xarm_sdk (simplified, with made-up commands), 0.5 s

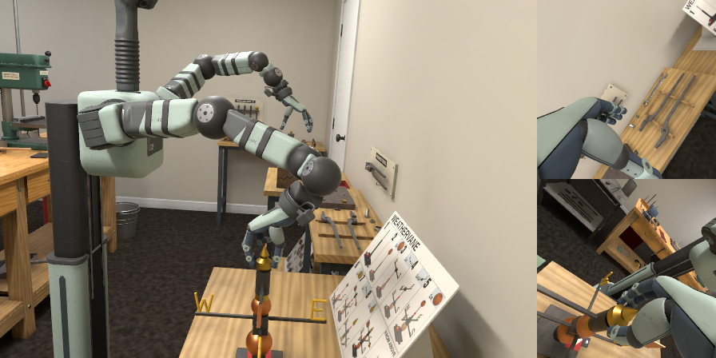R 473 -450 243, 0 0 -100, -95 30 0, 26, tips 10 18 105, 20 56 105, 4 56 105, -9 37 47. L 542 333 414, -1 0 -100, -98 17 1, 81, tips 13 10 103, 18 -89 104, 3 -89 105, -11 -90 102. Base. Camera 496 -1206 582, -3 97 -23, 100 4 5
right.set_servo_cartesian([473.4, -449.9, 243.1, -179.9, 0.1, -107.3])
right.set_gripper_position(277)
right.move_thumb(9.5, 17.6, 104.6)
right.move_index(19.9, 56.5, 105.4)
right.move_middle(4.3, 56.4, 105.5)
right.move_ring(-8.7, 36.6, 46.6)
left.set_servo_cartesian([541.6, 333.0, 413.6, 179.6, 0.1, -100.0])
left.set_gripper_position(850)
left.move_thumb(12.6, 10.3, 103.3)
left.move_index(17.7, -89.0, 104.3)
left.move_middle(3.4, -89.5, 105.3)
left.move_ring(-10.6, -90.1, 102.1)
base.move(0.0, 0.0, 0.0)

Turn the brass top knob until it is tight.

right.set_servo_cartesian([473.1, -449.9, 243.1, -179.9, 0.2, -107.1])
right.set_gripper_position(410)
right.move_thumb(12.4, 13.5, 104.3)
right.move_index(19.9, 64.1, 105.4)
right.move_middle(5.2, 64.7, 105.4)
right.move_ring(-8.7, 33.5, 54.2)
left.set_servo_cartesian([541.3, 332.9, 413.8, 179.6, 0.2, -100.0])
